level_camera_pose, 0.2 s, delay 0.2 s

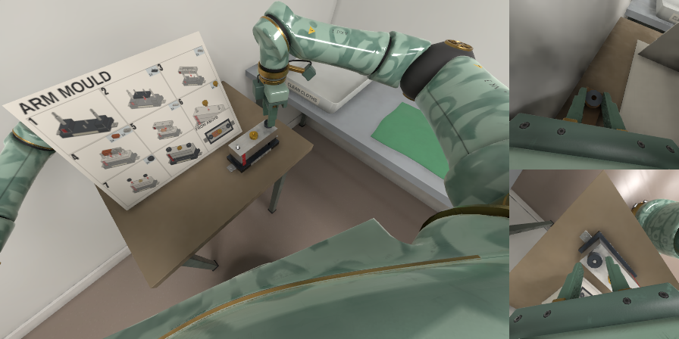R 42 370 399, 0 100 0, 26 0 -97, 39. L -426 448 419, 43 58 69, 85 0 -53, 27. Base. Camera 481, 0 86 51, 100 0 0
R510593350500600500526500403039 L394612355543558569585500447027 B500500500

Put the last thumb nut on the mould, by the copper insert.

R511590349500600500582500442039 L388604344543559568585500447000
